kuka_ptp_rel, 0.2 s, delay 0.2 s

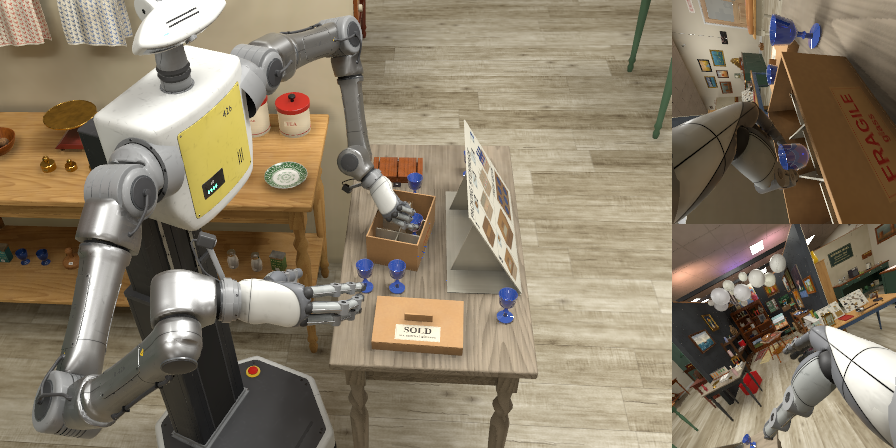R joints 15 57 22 115 -89 62 -127, 531 -291 1410, 22 88 -43, 98 -17 14, 104, tips 9 -10 133, 25 112 135, 7 113 135, -11 113 131. L joints 4 80 -75 104 -76 -39 83, 383 442 892, 62 43 -65, -55 84 3, 24, tips 14 -22 134, 16 -75 136, 7 -48 68, -11 -47 60. Torso joints 917. Base. Camera 948 -977 2238, -37 65 -66, 89 45 -6

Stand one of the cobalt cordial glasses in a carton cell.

L: PTP_REL {A1 -0.02, A2 -0.23, A3 -0.01, A4 -0.17, A5 -0.01, A6 -0.02, A7 -0.08}
L: GRIP(25.3)
L: SET_thumb({thumb_x 0.0, thumb_y 8.2, thumb_z 1.0})
L: SET_index({index_x -1.0, index_y -9.1, index_z 2.0})
